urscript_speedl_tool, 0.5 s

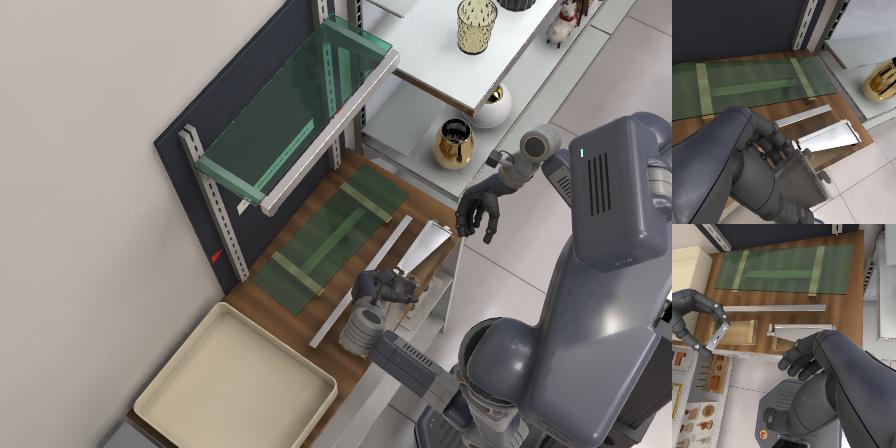R 212 1532 742, -15 59 -79, -66 53 52, 48, tips 15 15 124, 21 78 125, 4 79 125, -12 79 122, -28 81 109. L 42 1598 658, 65 68 34, 66 -28 -70, 51, tips 15 10 123, 22 -57 124, 4 -55 122, -12 -51 117, -28 -84 109. Base. Camera 2528, -5 89 45, 100 5 0

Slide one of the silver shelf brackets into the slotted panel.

speedl(in_tool([0.010, -0.030, 0.054, 0.52, 0.79, 0.28]), a=5) # right
rq_move(128) # right
set_thumb([0.000, 0.000, 0.000]) # right
set_index([0.000, 0.000, 0.000]) # right
set_middle([0.000, 0.000, 0.000]) # right
set_ring([0.000, 0.000, 0.000]) # right
set_little([0.000, 0.000, 0.000]) # right
speedl(in_tool([0.074, 0.074, -0.012, -0.53, 1.00, -0.14]), a=5) # left
rq_move(159) # left
set_thumb([0.000, 0.000, 0.000]) # left
set_index([0.000, 0.000, 0.000]) # left
set_middle([0.000, 0.000, 0.000]) # left
set_ring([0.000, 0.000, 0.000]) # left
set_little([0.000, 0.000, 0.000]) # left
set_base([0.000, 0.000, 0.000])
